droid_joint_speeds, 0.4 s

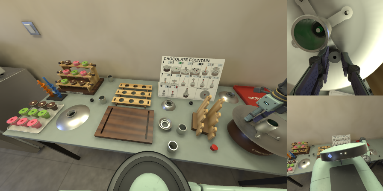R joints 94 102 -85 73 -80 98 -36, 563 -501 128, 0 0 -100, -29 96 0, 23. Torso joints 619. Base. Camera 236 10 551, 70 9 -71, 12 -99 0

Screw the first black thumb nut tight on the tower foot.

[0.00, -0.03, 0.05, 0.01, -0.05, 0.04, -1.22, 0.68, 0.000, 0.000, 0.000, 0.000]
